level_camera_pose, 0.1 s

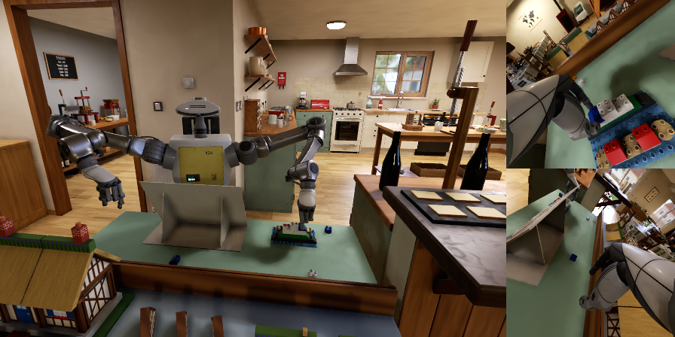R -506 409 856, -1 100 0, 94 1 -34, 32, tips 13 17 134, 16 83 135, 7 47 80, -11 44 71. L 207 550 961, 0 100 1, 13 -1 99, 17, tips 15 -27 134, 16 -74 135, 7 -48 68, -11 -47 60. Base. Camera 637, 0 30 95, 100 0 0
R374602464499600500594501466032t500500500i500500500m500500500r500500500 L552638490500600501513499599017t500500500i500500500m500500500r500500500 B500500500

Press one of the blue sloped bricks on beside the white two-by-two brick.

R386610462500600500600500501032t500501500i500501500 L552634490500600501514499599024t499507500i500494500m500501504r500501503
